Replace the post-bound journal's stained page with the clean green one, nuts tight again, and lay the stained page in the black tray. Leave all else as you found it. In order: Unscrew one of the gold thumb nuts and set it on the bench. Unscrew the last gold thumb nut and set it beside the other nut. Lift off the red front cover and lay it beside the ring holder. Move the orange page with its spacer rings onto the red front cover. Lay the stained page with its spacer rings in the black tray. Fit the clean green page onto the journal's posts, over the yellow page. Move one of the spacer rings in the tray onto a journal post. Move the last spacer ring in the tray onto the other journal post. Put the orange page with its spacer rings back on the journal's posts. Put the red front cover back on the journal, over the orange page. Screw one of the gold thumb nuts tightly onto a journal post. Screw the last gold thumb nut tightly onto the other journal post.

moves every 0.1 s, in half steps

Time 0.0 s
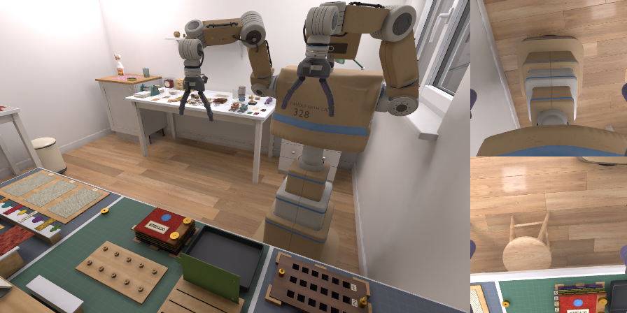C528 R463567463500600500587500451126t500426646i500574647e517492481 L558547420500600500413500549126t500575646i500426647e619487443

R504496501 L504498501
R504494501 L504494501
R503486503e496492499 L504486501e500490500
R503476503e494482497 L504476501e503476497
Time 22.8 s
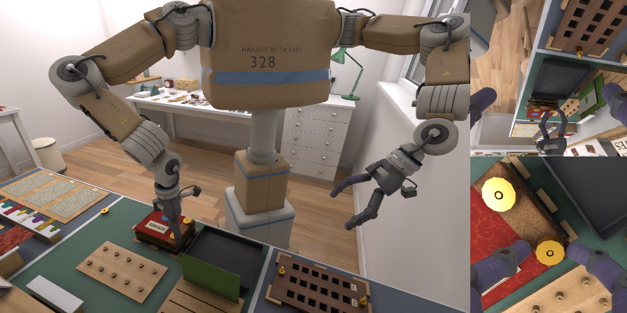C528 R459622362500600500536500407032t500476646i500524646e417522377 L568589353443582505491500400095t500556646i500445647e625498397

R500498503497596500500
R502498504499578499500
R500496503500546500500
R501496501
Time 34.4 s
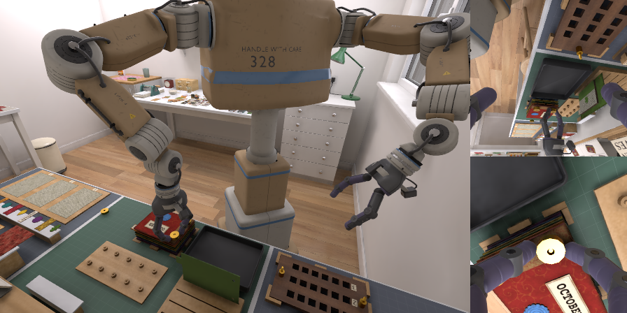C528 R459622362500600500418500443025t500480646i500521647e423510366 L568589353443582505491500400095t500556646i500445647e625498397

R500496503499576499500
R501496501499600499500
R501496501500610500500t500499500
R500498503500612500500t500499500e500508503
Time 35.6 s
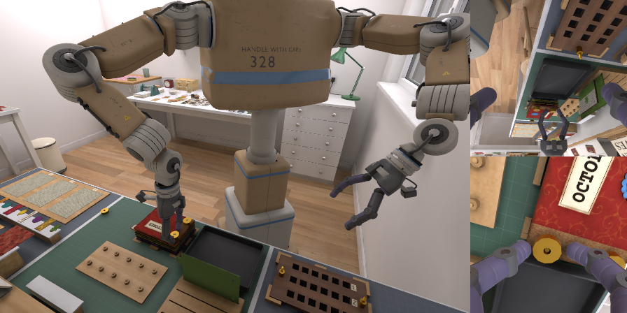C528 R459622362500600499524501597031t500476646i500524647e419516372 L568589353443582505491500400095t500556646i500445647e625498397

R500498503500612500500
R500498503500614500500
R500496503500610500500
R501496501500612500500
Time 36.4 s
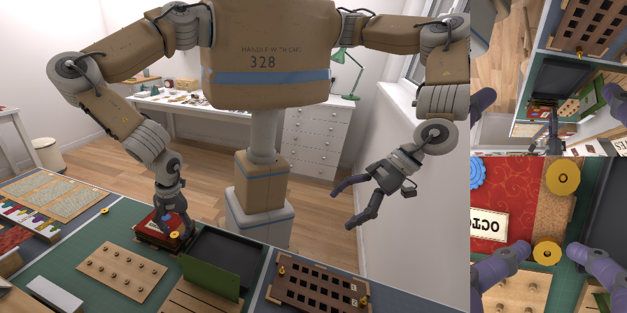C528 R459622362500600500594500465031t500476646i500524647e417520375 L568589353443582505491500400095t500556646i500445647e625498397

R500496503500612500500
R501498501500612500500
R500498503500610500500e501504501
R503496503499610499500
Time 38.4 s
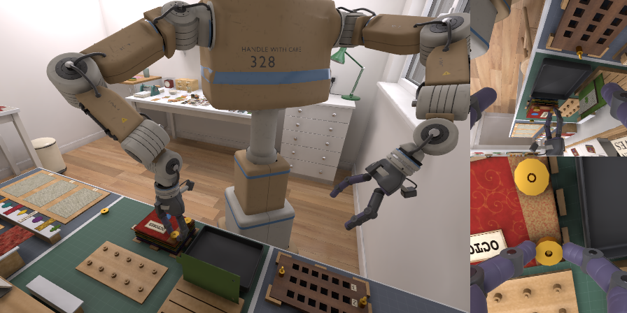C528 R459622362500600500580500440020t500482645i500519646e417520376 L568589353443582505491500400095t500556646i500445647e625498397

R502496504500388500500
R503496503500390500500
R501496501500390500500
R501496501500390500500e508490488
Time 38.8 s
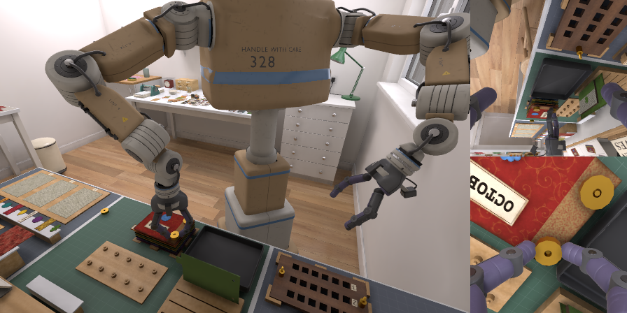C528 R459622362500600500598500519020t500481645i500518646e418519375 L568589353443582505491500400095t500556646i500445647e625498397

R502496504499388501500
R502496504499388501500
R503496503500388500500
R503496503501388501500
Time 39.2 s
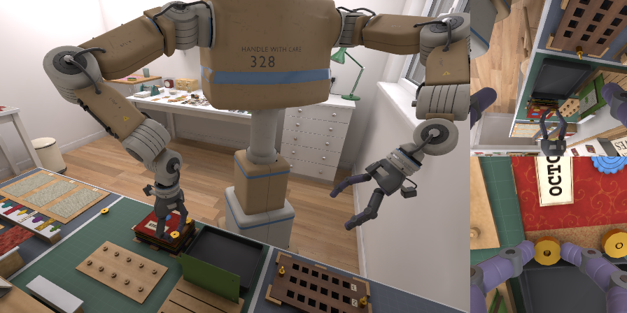C528 R459622362500600499541501591020t500481646i500517646e418517373 L568589353443582505491500400095t500556646i500445647e625498397

R502496504499390501500t500511496i500487495e509488487
R500496503500390500500
R503496503500388500500
R502496504500388500500
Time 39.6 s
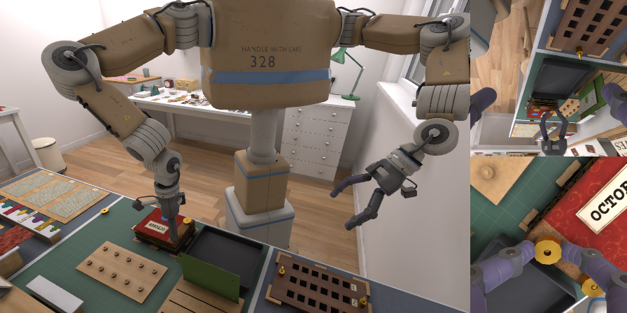C528 R459622362500600499461501592020t500481645i500517646e419515371 L568589353443582505491500400095t500556646i500445647e625498397

R502496504500390500500
R502498504499390501500
R502498504499388501500e514488485
R502494504501390501500
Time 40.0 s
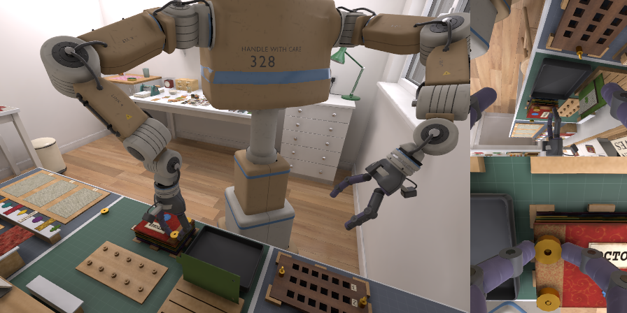C528 R459622362500600499405500532020t500481645i500517646e421513369 L568589353443582505491500400095t500556646i500445647e625498397

R502492504501388501500
R502494504500390500500
R502494504500390500500
R502492504500402500500
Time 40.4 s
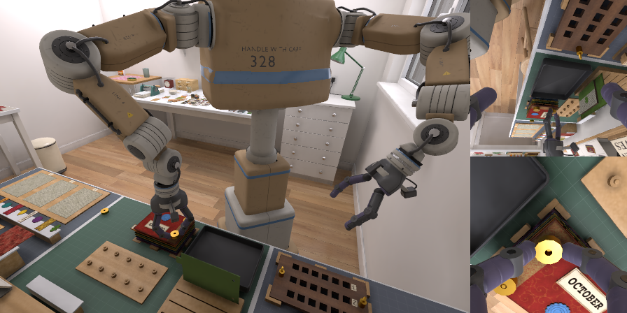C528 R459621362500600500411500454020t500482645i500518646e422510367 L568589353443582505491500400095t500556646i500445647e625498397

R502492504500418500500
R500494503500454500500
R500496503500484500500
hold
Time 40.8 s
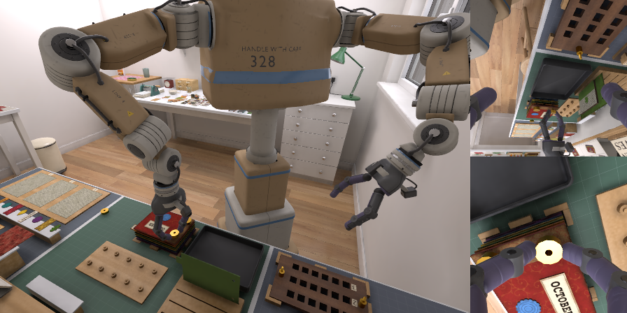C528 R459621362501600500429500430020t500482645i500518646e422509367 L568589353443582505491500400095t500556646i500445647e625498397

hold
R502484504499514501500
R500474503499530501500
R490474507500556500500
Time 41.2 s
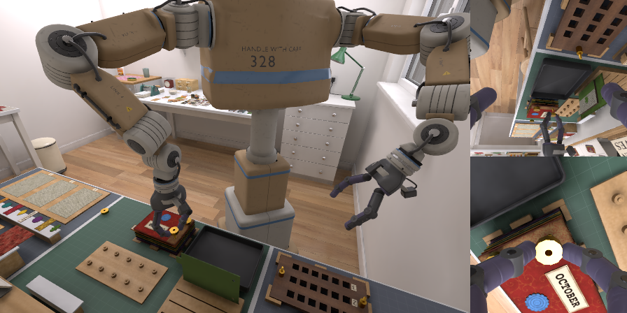C528 R459618362500600499422500438020t500482645i500518646e421508367 L568589353443582505491500400095t500556646i500445647e625498397

R477478516500584500500e472490518
R457486528500600500500e460492531
R438494538500606500500e445492547
R420498548500608500500e434488565
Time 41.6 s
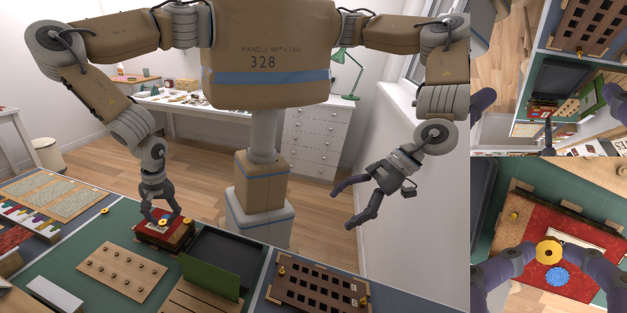C528 R448616369500600500401500513020t500482645i500518646e412506375 L568589353443582505491500400095t500556646i500445647e625498397

R407498556500606500500e431484580
R403496557500606500500e438478584
R406500557500608500500
R417514551500608500500
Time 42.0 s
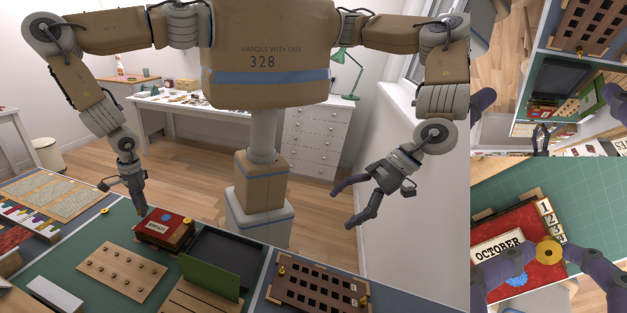C528 R427616381500600500442500581020t500482645i500518646e398501393 L568589353443582505491500400095t500556646i500445647e625498397

R432532541499606501500
R451554529499606501500
R471568517500602500500
R486560509500594500500
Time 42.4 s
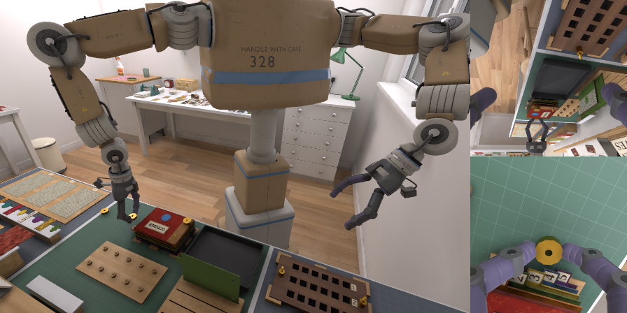C528 R418629386500600500515500599020t500482645i500518646e399505394 L568589353443582505491500400095t500556646i500445647e624499397

R499540504499580501500
R502522504499550501500
R502506504500520500500
R503500503
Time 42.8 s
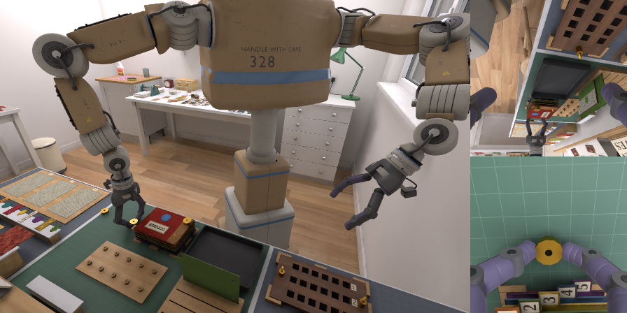C528 R418634386500600500546500589020t500482645i500518646e401510392 L568589353443582505491500400095t500556646i500445647e625498397

hold
hold
Rt500508498i500489497
R501498501t500503499i500496499
Rt500499500i500501500
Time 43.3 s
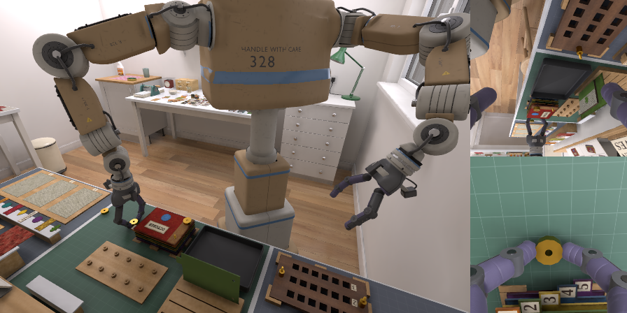C528 R418634386500600500546500589020t500482645i500518646e401510391 L568589353443582505491500400095t500556646i500445647e624498397

R501496501500502500500t500497500i500503500
R500490503500512500500t500495500i500505500
R500482503497528500500
R503464503497556500500i500503500
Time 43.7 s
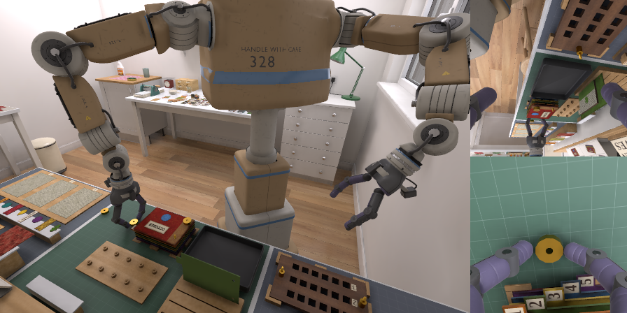C528 R418632386500600500555501584029t500477646i500522646e400509392 L568589353443582505491500400095t500556646i500445647e624498397

R509444503500582500500t500498500i500502500
R527432498500598500500i500502500
R549432494500602500500t500498500
R577452487500602500500
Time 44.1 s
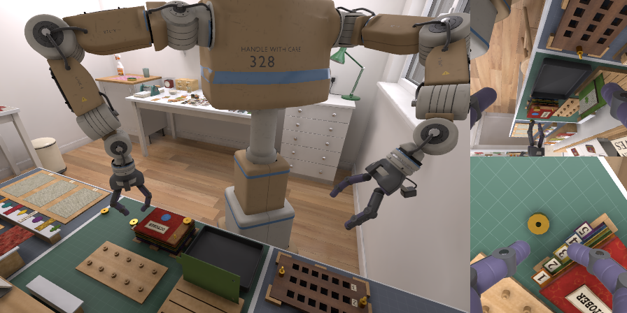C528 R422621385499600499592501539033t500475646i500524646e397501397 L568589353443582505491500400095t500556646i500445647e625498397

R601474482500604500500
R614490480500604500500
R620496480500604500500
R614496480500604500500e572552422
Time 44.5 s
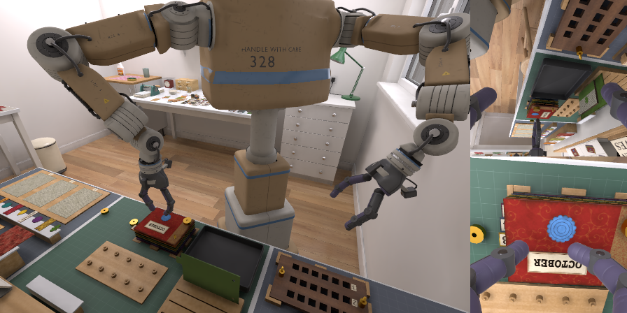C528 R443617381499600500593501463034t500474646i500525646e405510385 L568589353443582505491500400095t500556646i500445647e624498397

R606496484499606499500e577544429
R582498489499606499500e565532448
R555500494500604500500
R530510498500596500500
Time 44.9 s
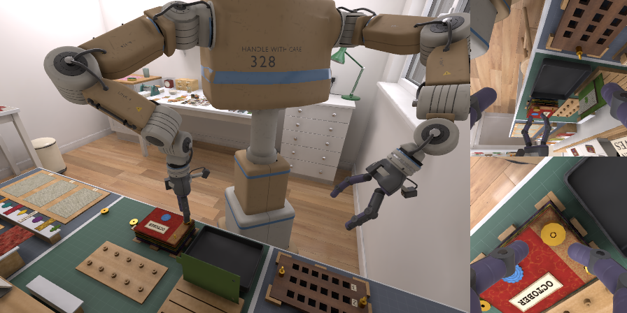C528 R465617377499600500531500405035t500474646i500525646e418518373 L568589353443582505491500400095t500556646i500445647e624498397

R510520501500578500500
R503520503499550499500
R500514503499522499500
R500506503500506500500
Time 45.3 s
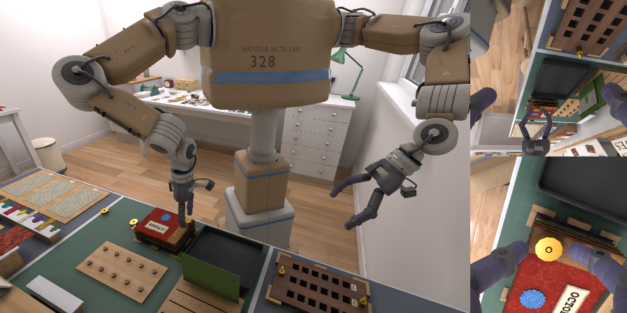C528 R466621376500600500492500400035t500474646i500525646e420521374 L567589353443582505491500400095t500556646i500445647e624498397

hold
hold
hold
R499500501t500505500i500495500
